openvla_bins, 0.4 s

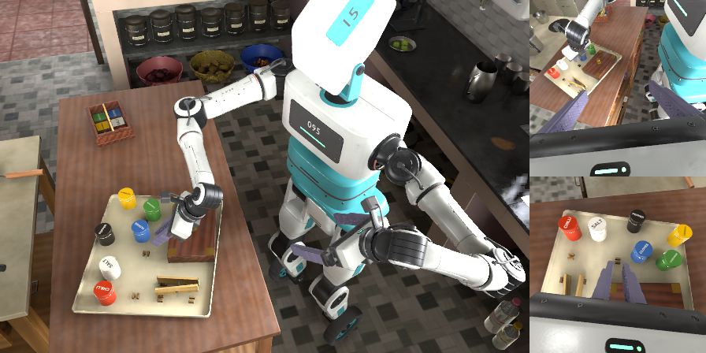R -307 175 1260, -63 49 61, 8 -74 67, 20. L 124 131 1008, -51 0 86, 76 -46 45, 128. Base. Camera 1164, 3 -68 -74

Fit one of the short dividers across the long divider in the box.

161 179 85 129 107 105 40 128 128 128 128 128 128 255 128 128 128
